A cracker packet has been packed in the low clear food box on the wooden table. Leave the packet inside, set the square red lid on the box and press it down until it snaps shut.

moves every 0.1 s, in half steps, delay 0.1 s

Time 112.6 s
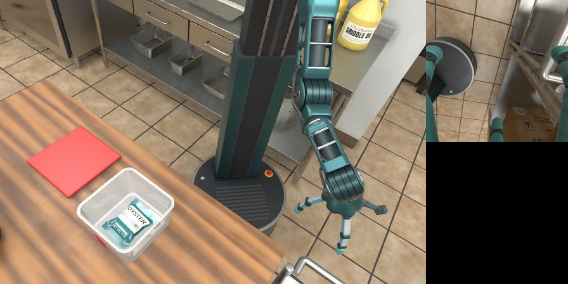C549 R599691347502600494420498440148t500416653i573542653m427542653e579628405

hold
R480504504494502505500t500506500i495497500m505497500
R450510512485504510500t500512500i490494500m510494500
R422510520478508514500t500511500i490494500m510494500
R405504524473510518500t500509500i491495500m509495500
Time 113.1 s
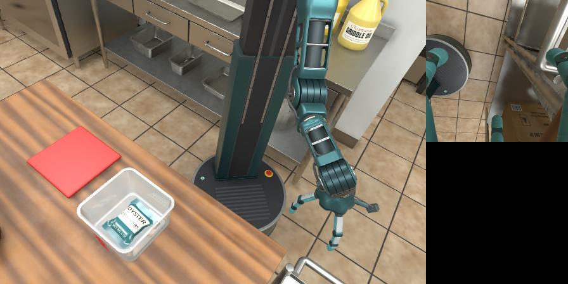C549 R592692348497599487419490442134t500425653i565538653m435538653e578631410

R399496530470510521500t500506500i491495500m509495500
R400486531473510521500t500505500i491495500m509495500
R401476530474510519500t500505500i491495500m509495500
R401468530474510519500t500507500i491495500m509495500
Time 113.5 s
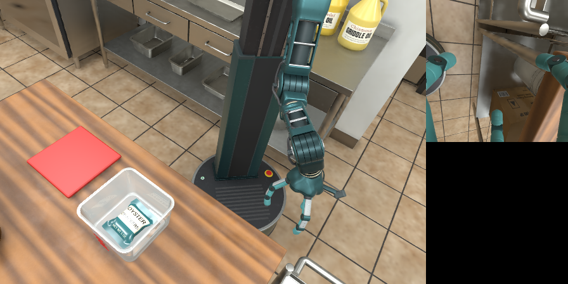C549 R568689354480592466418466455109t500434653i553531653m447531653e572641430

R404462530477508520500t500508500i490494500m510494500
R404458530479508518500t500508500i490494500m510494500
R404456530482508519500t500508500i490494500m510494500
R406456531483508517500t500508500i496498500m504498500
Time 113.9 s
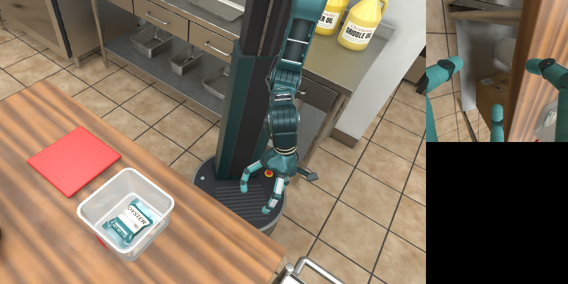C549 R549681360469583454420451465087t500443653i543525653m457525653e571644439

R410456530484508519500t500508500i496498500m504498500
R408454532484508519500t500509500
R407456530487508519500t500503499i493496498m507496498
R406458531489508518500t500513498i481489495m519489495
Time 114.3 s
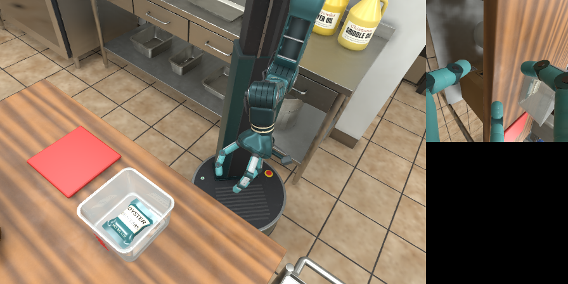C549 R529671366456573447426437475073t500453653i538522653m462522653e569645445

R404460530490506519500t500502500i498499500m502499500
R403464531493506519500t500501500i506503501m494503501
R401468530494506518500
R401472530496506517500t500499500
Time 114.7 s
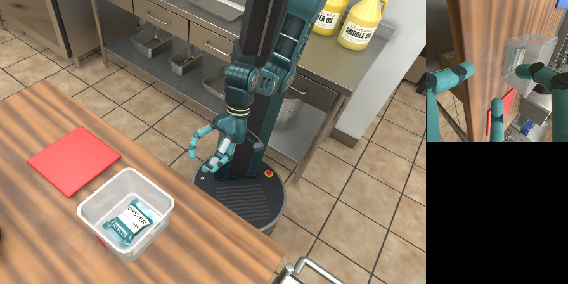C549 R508663373445563445434427483064t500457652i534520652m466520652e567645446

R400478528499506517500
R398482525499506517500
R395488525500506516500
R395494525503506513500
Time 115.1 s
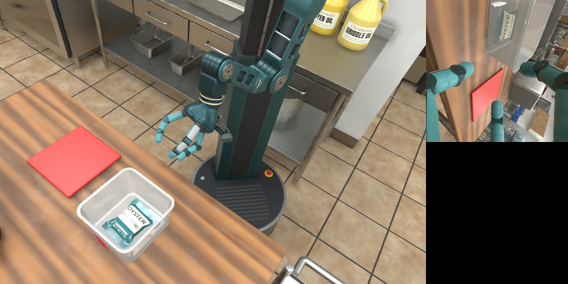C549 R486658378436554445443419486069t500457652i537521652m463521652e560643444

R395498522505506512500
R395502519504506510500
R394506518505506509500
R394510518507504508500
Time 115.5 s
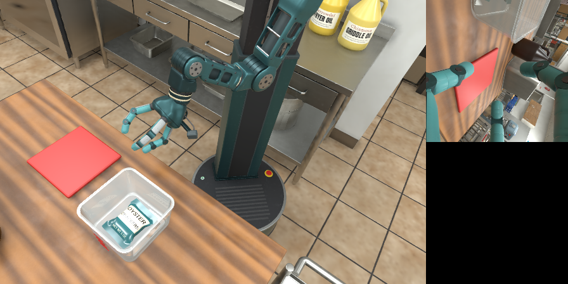C549 R463658383430550449449415486069t500457652i537521652m463521652e548640441

R394512515508504506500
R393514514510504505500
R393518511511502504500
R394520509511502504500
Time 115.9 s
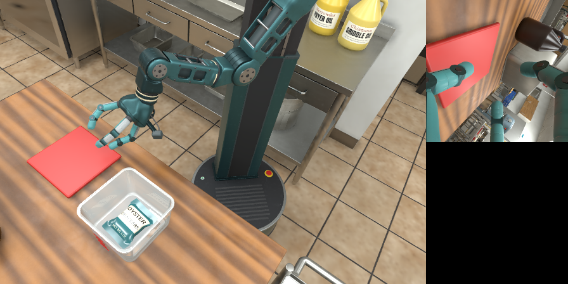C549 R440661386427550454452414482069t500457652i537521652m463521652e534633437

R401520511513502502500
R413518509511500501500
R441510509508500501500
R477504504
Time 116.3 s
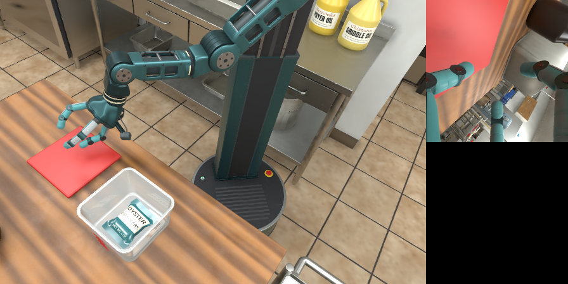C549 R419665389426552458454415475069t500457652i537521652m463521652e517619433

hold
R503498497
hold
R503510500
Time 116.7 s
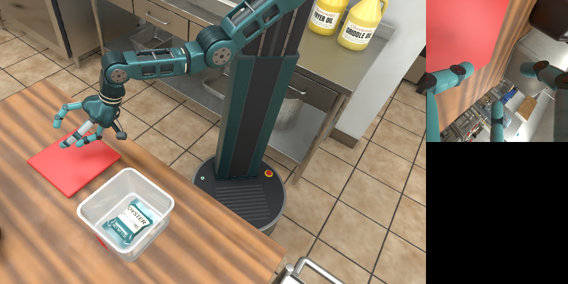C549 R418665389426553459454415475069t500457652i537521652m463521652e514615433

R504526505
R507538508
R508542506
R507540505
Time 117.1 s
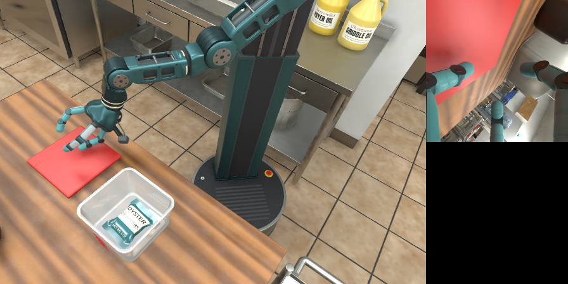C549 R419671390426553459454415475069t500457652i537521652m463521652e514616433

R503532503
R509524511
R522518529t500492502
R535516546t500489502
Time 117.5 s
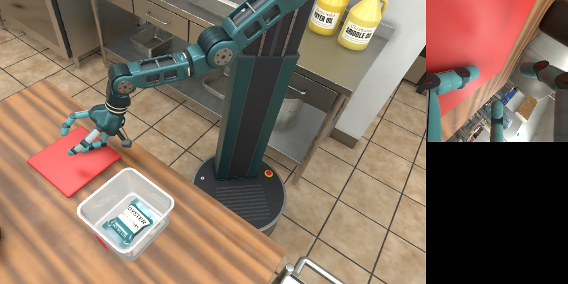C549 R420675391425552459454415475064t500465651i537521652m463521652e515616433

R547514560t500487502
R553514565502500499500t500485502
R552514566t500483503
R548514559t500481503
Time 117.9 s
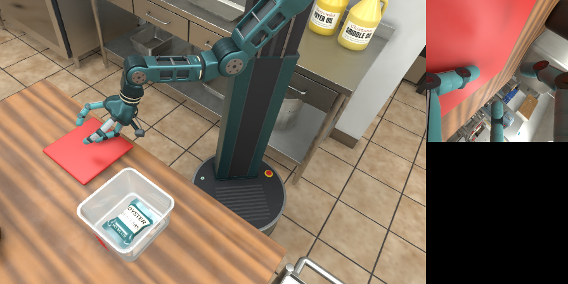C549 R429675403425552459454415475064t500465651i537521652m463521652e525628441

R543514553t500480503
R531508539t500479502
R518494521t500478502
R508480509t500478501
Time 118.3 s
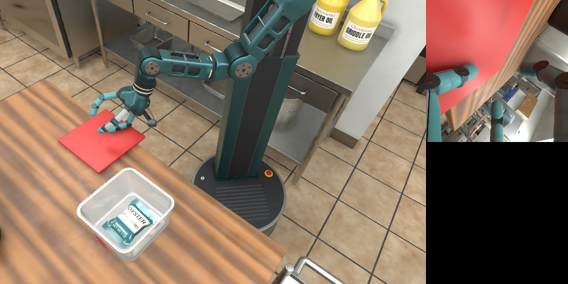C549 R436674412425552459454415475067t500461652i537521652m463521652e534635446

R503474503t500482501
R501478502t500488500
Rt500495500
Rt500503500
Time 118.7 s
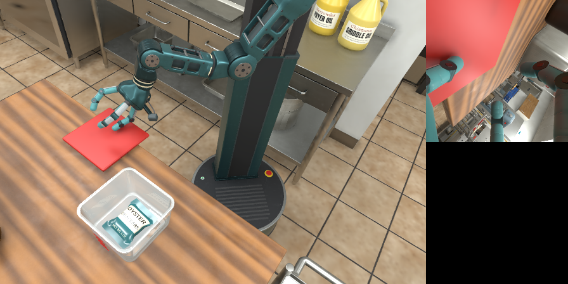C549 R436669412426553459453415474080t500441653i537521652m463521652e534635447

R500498500t500513500
R500498500t500514499
Rt500510499
hold
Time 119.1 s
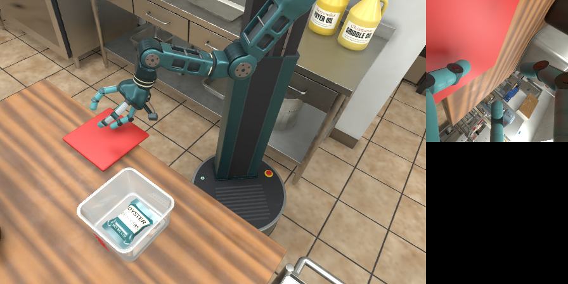C549 R436669412426553459454415474071t500454653i537521652m463521652e534635447

R505500506t500503500i498499500m502499500
R526500527497500505500t500507500i493496500m507496500
R546504550492500512500t500512500i490494500m510494500
R559508565490500519500t500512500i490494500m510494500
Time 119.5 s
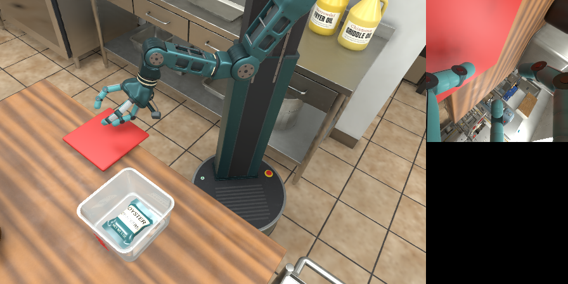C549 R439669416424551458456414476061t500460652i533519652m467519652e537636448

R562516568488500523500t500503499i496498499m504498499
R551534553485500526500t500512496i484491494m516491494
R534550534484500530500t500503500i498499500m502499500
R520564517483500533500t500509498i490494497m510494497
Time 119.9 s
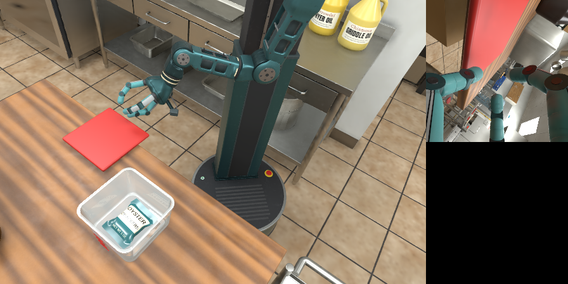C549 R451674428417533454471405484033t500473650i521512649m479512649e556644455

R510564502482502531500t500497502i505503503m495503503
R497548487484502527500t500504499i494497499m506497499
R486526478490502522500t500496502i506503503m494503503
R484510472492500518500
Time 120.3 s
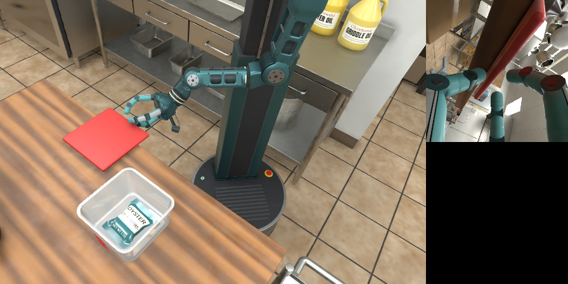C549 R451684428412509452492400496029t500475651i519511650m481511650e565645456

R485504473492500512500t500500502i501501502m499500502
R491500484t500504500i497498500m503498500
R495498494t500505500
R499500498t500506500i496497500m505497500
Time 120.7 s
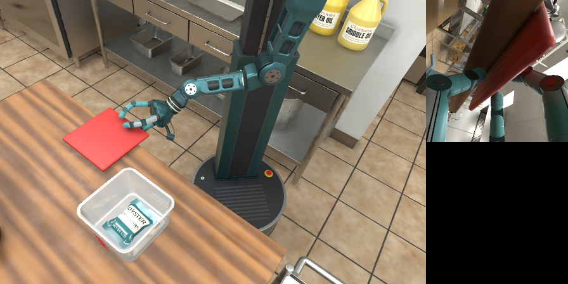C549 R449685423412500452500400500031t500475653i520512652m480512652e562645456

Rt500505500i496498500
Rt500505500i496498500m504498500
Rt500505500i496498500m505497500
R499500498t500505500i496498500
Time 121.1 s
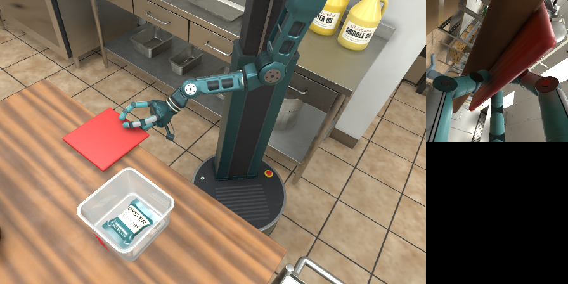C549 R449685423412500452500400500020t500482653i516509652m484509652e561645456

Rt500501500i496498500m504497500
Ri495497500m505497500
Rt500500499i500500499m506497499
Rm506496499
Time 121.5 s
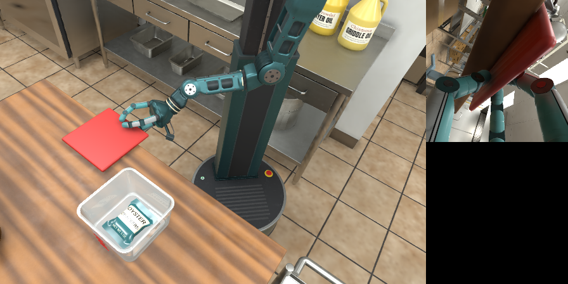C549 R448685423412500452500400500015t500482653i513507653m488507654e561645456

Rm507496499
R499500498
Rt500503499i499500500m504498498
Rt500514493i485492492m517490488
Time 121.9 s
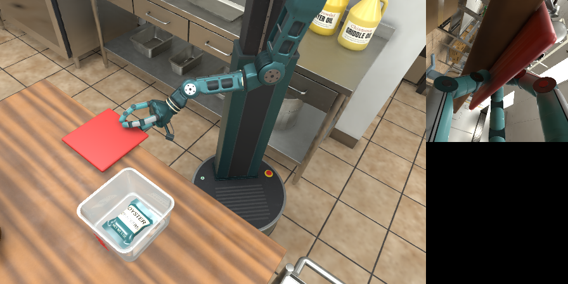C549 R448685423412500452500400500014t500481653i514508652m491505654e561645456

Rt500524487i474485482m529484476
Rt500529482i471483476m534480468
Rt500529482i476486480m532482471
Rt500530482m530482472
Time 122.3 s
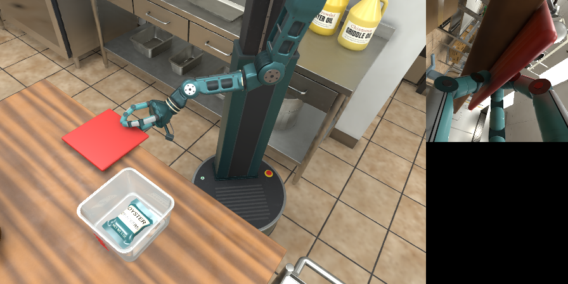C549 R448685423412500452500400500005t500482652i507504649m494503651e561644456

Rt500529482i477487481
R500496500
R502476499
R505450493m529482472
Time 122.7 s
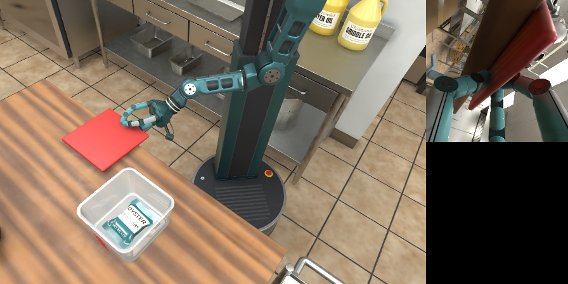C549 R448683423412501452499400500005t500482652i506504648m494503651e562645456

R510422481i476486479m531482471
R515408468
R525410452
R531418438
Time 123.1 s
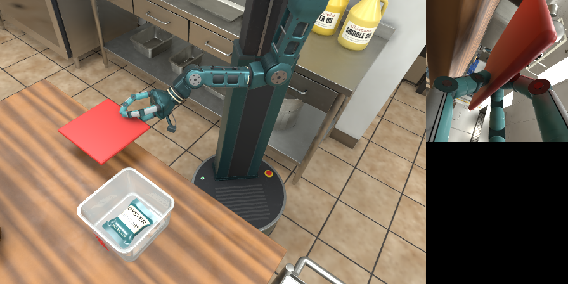C549 R451668418412501453499400500005t500482652i506504648m494503651e566645456

R536430429500498503500
R540440423
R546462415
R548480408
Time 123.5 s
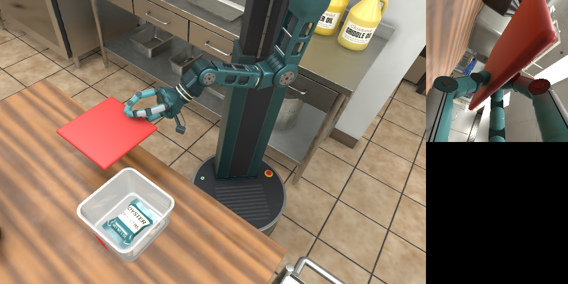C549 R459654403412500452500400499005t500482652i506504648m494503651e570646455

R549494404
R551498403
R552502402
R549504404
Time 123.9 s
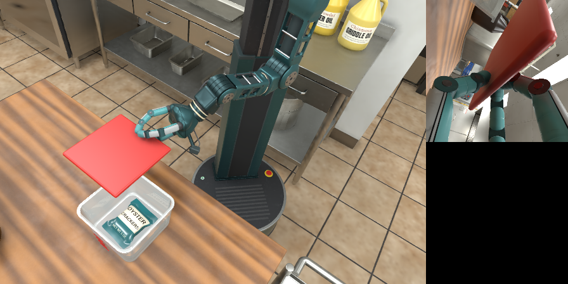C549 R470652382412500452500400500004t500482652i506504648m494503651e570645453

R549506407
R547508414
R538512430
R526514451
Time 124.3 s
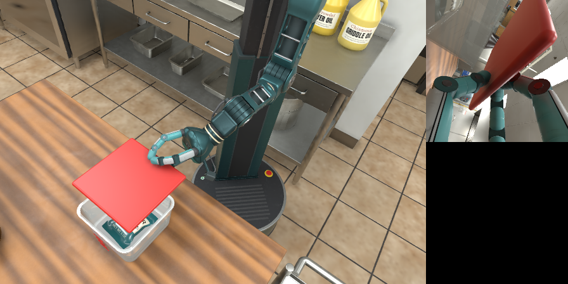C549 R480654363412500452500400500004t500482652i506504648m494503651e568645446

R513508475
hold
hold
hold
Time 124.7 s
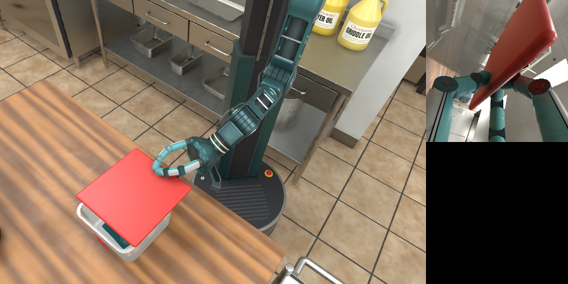C549 R483655359412500452500400500004t500482652i506504648m494503651e567644443

hold
R502512499
R500522497
R500524497
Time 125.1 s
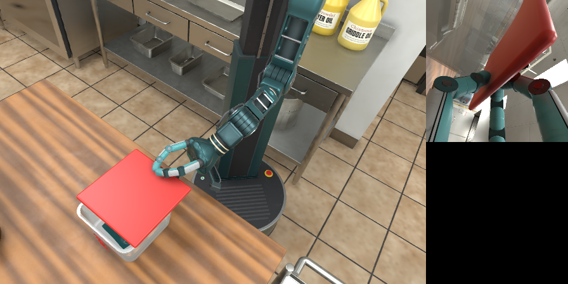C549 R483657359412500452500400500004t500482652i506504648m494503651e567644443

R500518500t500523488i481489485m524486480
R500510500t500508497i493496496m509495495
Rt500499500i501500500m499500500
Rt500499500m499501500
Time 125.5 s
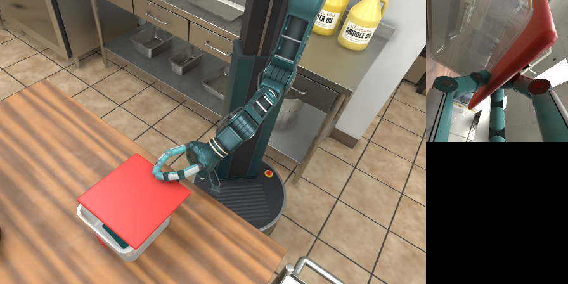C549 R483660358412500452500400500007t500480653i507504649m493504652e567644443

Rt500499499i502501499m499501499
Rt500499499i502501500m498501499
Rt500495499i506504501m494504500
Rt500490499i514508503m483510500
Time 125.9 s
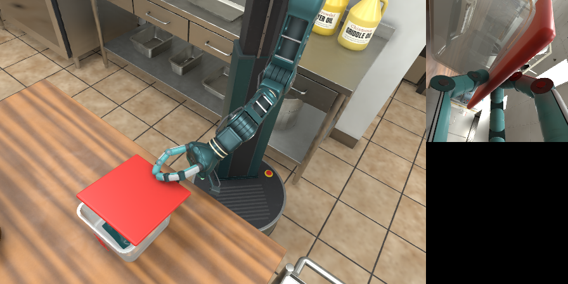C549 R483660358412500452500400500011t500478652i508505648m492505651e567644443

Rt500493500i517510504m483510501
Rt500498501i516509504m490506501
R501500502t500503501i506504502m497502501
R514498517500500497500t500503500i499500500
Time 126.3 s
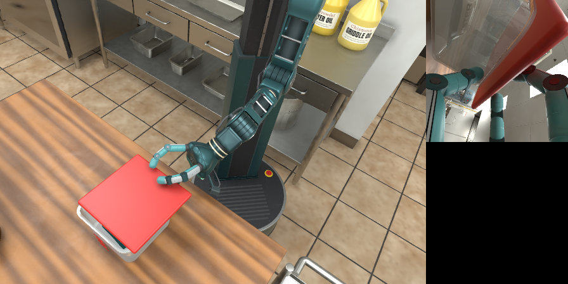C549 R483660358412500452500400500041t500471653i526515652m476514652e567644443

R525496532503500495500m501499500
R526486533505500490500
R518478524507500486500
R505472509508502482500
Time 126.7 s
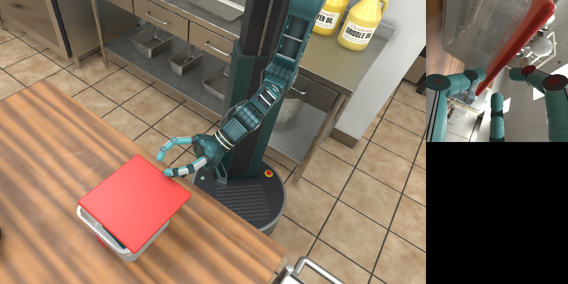C549 R487659364413506452495400497037t500474652i524514652m477513652e570645447

R493472495511502482500
R486482483508500488500
R480496477503500492500
R482500479502500496500
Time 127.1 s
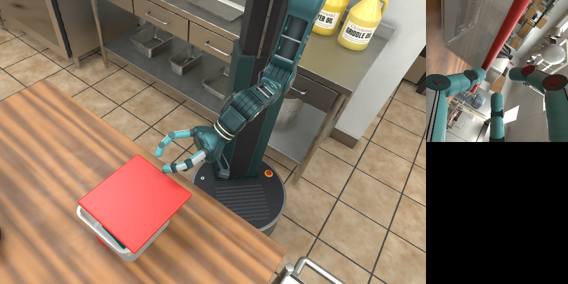C549 R486655363414519453484402491037t500474652i523514652m477513652e567644443

R486500481502500496500
R492500488
hold
hold
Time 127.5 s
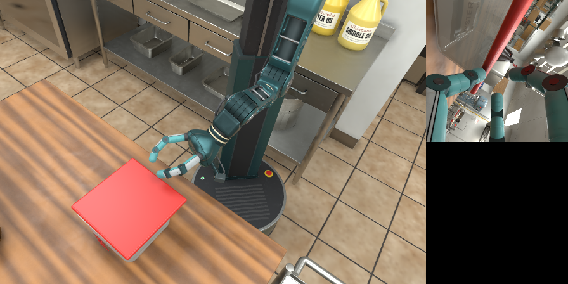C549 R483655359414521453481402490037t500474652i523514652m477513652e563643439

hold
R494500500
R487502498
R486502496
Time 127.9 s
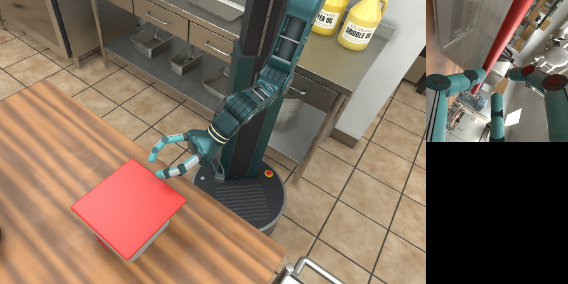C549 R482655359414521453481402490037t500474652i523514652m477513652e563643438

R489502499
R494500500
hold
R500498500
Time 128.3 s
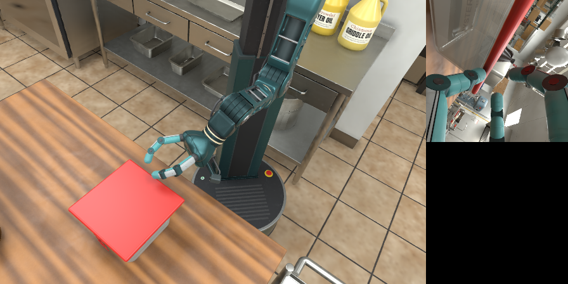C549 R480655359414521453481402490037t500474652i523514652m477513652e562643438

hold
hold
R499500498
R497500497
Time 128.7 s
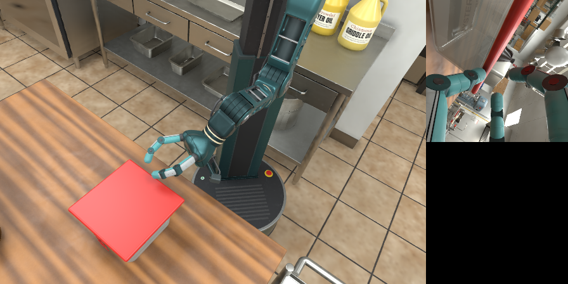C549 R480655359414521453481402490037t500474652i523514652m477513652e562642437

hold
R497500500
R501492504498500494500
R502482509497500487500t500502500i498499500m502499500
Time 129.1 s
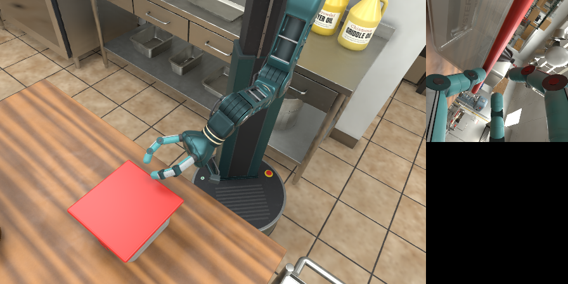C549 R480655359414521453481402490037t500474652i523514652m477513652e562642437

R498474507493498477500t500505500i496498500m504498500
R494470502491498468500m504498500
R492470497490498464500t500505500i496498500m504498500
R488476489490498464500t500505500i496498500m504498500
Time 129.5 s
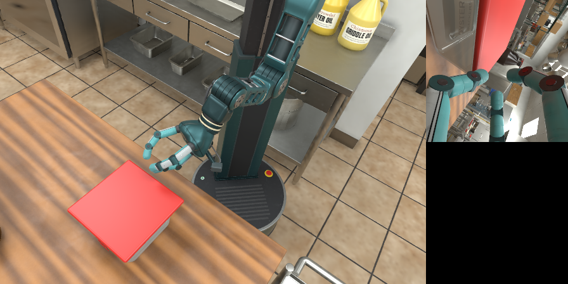C549 R480649360421536450460408496027t500479652i520511652m481511652e556640433

R482488476490498464500t500505500i496498500m504498500
R477498464490498464500t500505500i496498500m504498500
R476502460490498464500t500505500i496498500m504498500
R476502457490498464500t500505500i496498500m504498500
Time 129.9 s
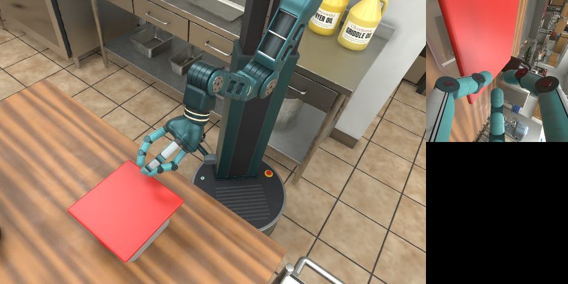C549 R476648354432550446440420501018t500485652i516509652m485509652e547636428

R475502456490498464500t500505500i496498500m504497500
R475504458490498464500t500505500i496498500m504497500
R475506458490498464500t500505500i496498500m505497500
R474508461490498464500t500505500i496498500m505497500
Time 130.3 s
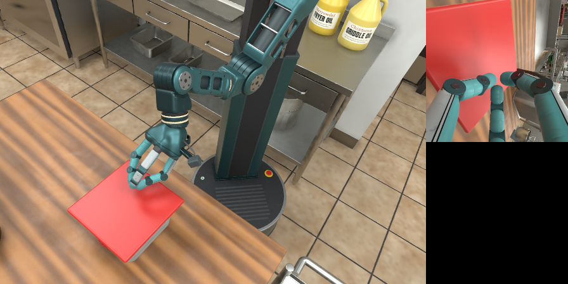C549 R471649345448562442421439506007t500491652i512507652m489506653e535627421

R478512466490498467500t500504500i496498500m505497500
R481518474491498474500i496498500m505497500
R488520486494500484500i495497500
R497522497t500503498i497498498m504497497
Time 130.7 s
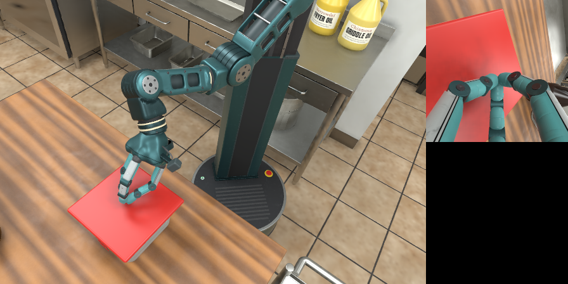C549 R467653338463568437410458509000t500493654i509505653m492504654e525616416

R503524500t500506497i495497496m507496495
R503524500i495497497m507496496
R501524502i495497497m508496496
R501532502t500515492i483490489m519489487
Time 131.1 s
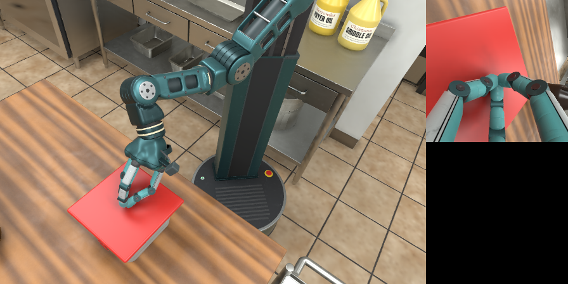C549 R467656338463567436409459509000t500494653i508505653m493504653e524616416

R501538502t500524484i471483477m531482475
R500542500t500529479i467481469m536479467
R498542501t500528480i467481470m535480468
R498542501507500496500
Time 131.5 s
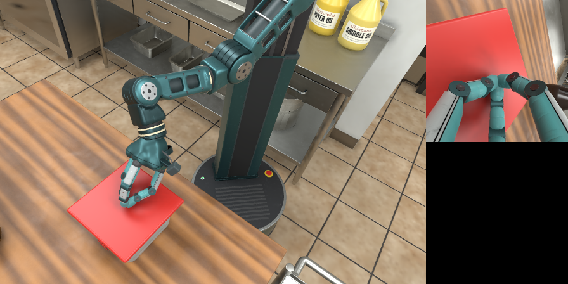C549 R467656337462565434410458510000t500495652i506504652m494503653e524616417

hold
hold
R498522501t500525483i471483474m532482472
R500500503t500514491i481489487m520488485
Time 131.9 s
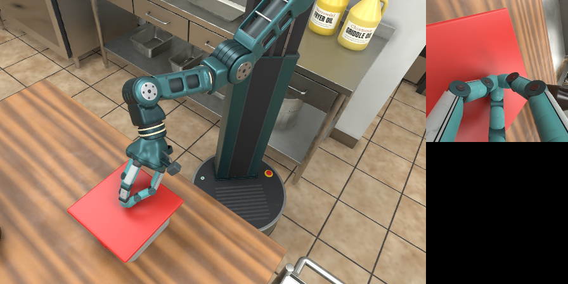C549 R467656338462565434410458509000t500495652i506504652m494503653e524616417

R504474507503500497500t500496499i500500498m500500497
R509446516498500501500t500496501i502501501m498501500
R520428533491500505500t500492501i506504501m494504500
R528424547487500509500t500496501i503502501m497502501
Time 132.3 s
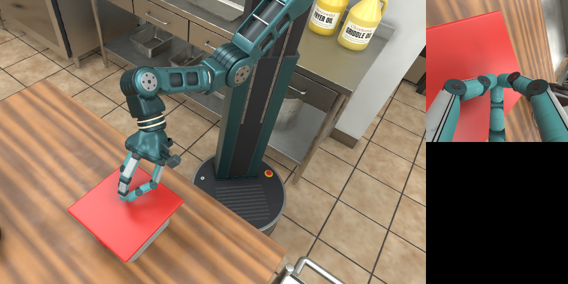C549 R468649339463566435410458509002t500491652i508505652m492505652e525618418

R532428552485500510500t500492500i507504500m493504500
R530432550484500509500t500499500i502501500m498501500
R525442544485500507500t500494500i505503500m494503500
R520452538488500508500t500490500i509505500m491505500
